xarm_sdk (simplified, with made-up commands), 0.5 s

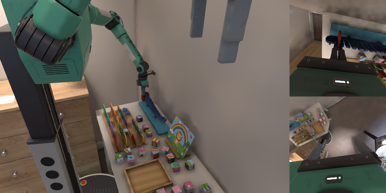R 420 -550 800, 0 0 -100, 0 -100 0, 110. L 412 481 113, 0 0 -100, 25 -97 0, 5. Base. Camera 292 -847 889, 8 85 -52, 99 -11 -2
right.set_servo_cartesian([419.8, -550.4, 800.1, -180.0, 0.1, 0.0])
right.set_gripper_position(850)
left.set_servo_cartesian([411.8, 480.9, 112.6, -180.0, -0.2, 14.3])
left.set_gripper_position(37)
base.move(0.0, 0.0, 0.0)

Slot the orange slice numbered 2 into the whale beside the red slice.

right.set_servo_cartesian([420.4, -549.7, 800.2, -179.9, 0.2, 0.0])
left.set_servo_cartesian([411.0, 480.4, 112.5, -180.0, -0.1, 14.3])
left.set_gripper_position(153)
base.move(0.1, -0.1, 0.0)
